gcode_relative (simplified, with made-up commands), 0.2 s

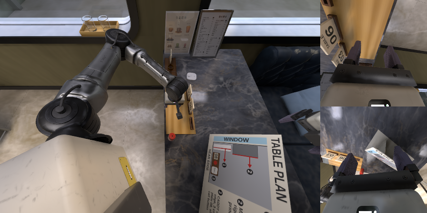R 599 -122 1080, 23 -2 -97, -7 -100 0, 94. L 388 243 861, 3 5 -100, -85 52 0, 60. Base. Camera 191 52 1414, 21 35 -91, 86 -51 0

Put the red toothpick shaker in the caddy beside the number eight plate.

T2 G91 G1 X-31.7 Y-48.7 Z-4.9 A-0.9 B0.2 C0.0 S60.3
